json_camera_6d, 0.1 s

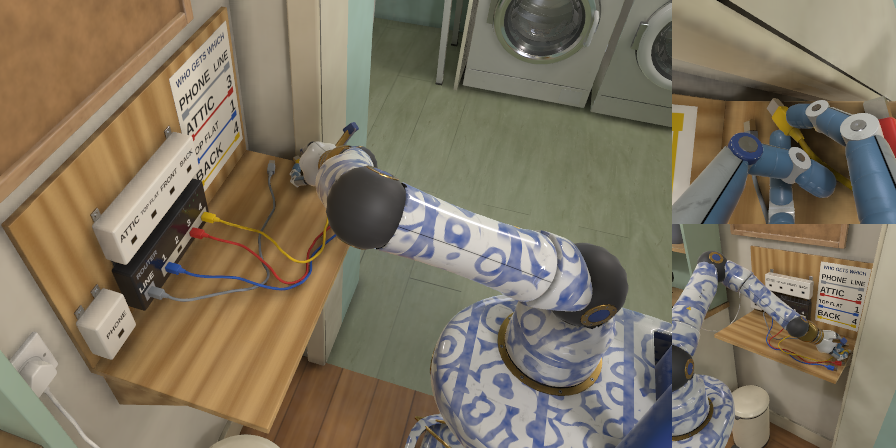R -69 -127 1221, -41 -12 90, 33 91 27, 21, tips 0 28 103, 13 3 144, -13 4 144. Base. Camera 827, 0 -68 -73
{"arm": {"position": [-0.069, -0.127, 1.221], "rotation": [0.851, -0.406, 0.334, 0.326, 0.906, 0.271], "gripper": 0.021, "thumb": [0.000, 0.028, 0.103], "index": [0.013, 0.003, 0.144], "middle": [-0.013, 0.004, 0.144]}, "base": [0.000, 0.000, 0.000]}

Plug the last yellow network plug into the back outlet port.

{"arm": {"position": [-0.069, -0.127, 1.221], "rotation": [0.851, -0.406, 0.334, 0.326, 0.906, 0.271], "gripper": 0.005, "thumb": [0.000, 0.028, 0.103], "index": [-0.005, -0.001, 0.134], "middle": [0.005, 0.000, 0.134]}, "base": [0.000, 0.000, 0.000]}
